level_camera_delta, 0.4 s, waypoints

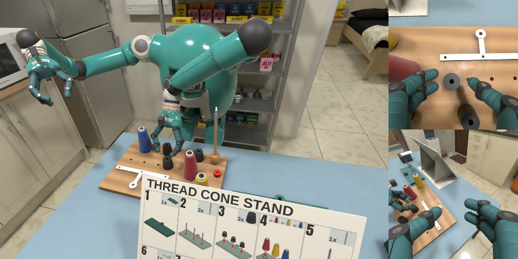R -426 281 564, 51 53 -67, -79 0 -61, 34, tips 0 -26 146, 12 25 147, -12 25 147. L -125 512 562, -18 87 -46, -93 -1 36, 45, tips 0 32 145, 12 -31 147, -12 -30 147. Base. Camera 1409, -2 60 80, 100 4 0

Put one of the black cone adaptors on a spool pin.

R500500500t500500500i500500500m500500500 L500546500500500500499t500500500i500500500m500500500
